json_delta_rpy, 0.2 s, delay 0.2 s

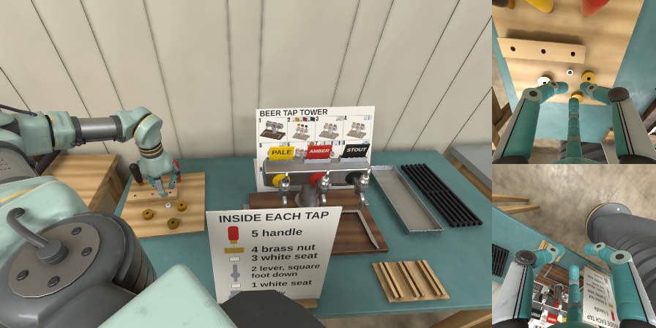R 396 -258 369, 0 0 -100, -79 62 0, 35, tips 0 -25 147, 22 13 147, -22 13 146. L 258 602 105, 0 -1 -100, 100 -6 0, 22, tips 0 19 146, 16 -9 147, -16 -10 146. Base. Head 45 42. Camera 83 61 668, 53 52 -67, 71 -71 0

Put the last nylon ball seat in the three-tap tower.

{"left": {"position": {"x": -0.3, "y": -0.5, "z": -1.5}}}
